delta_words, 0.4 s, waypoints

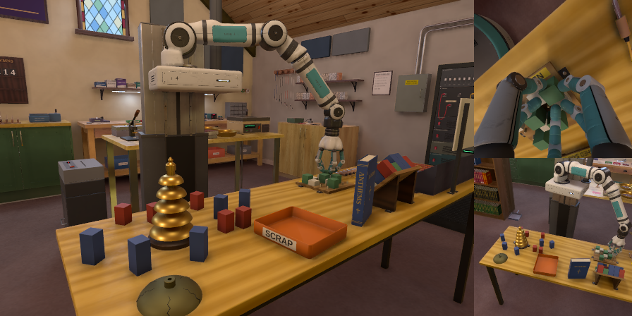R 410 283 1236, -2 100 2, 60 2 -80, 35, tips 0 -29 146, 25 -8 146, 9 22 144, -10 22 144, -27 -8 145. Camera 1055, 0 19 98, 100 -2 0

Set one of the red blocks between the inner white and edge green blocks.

R left 40 up 36 near 28 open 9t500498501i504499501m509503502r492503502l498499501
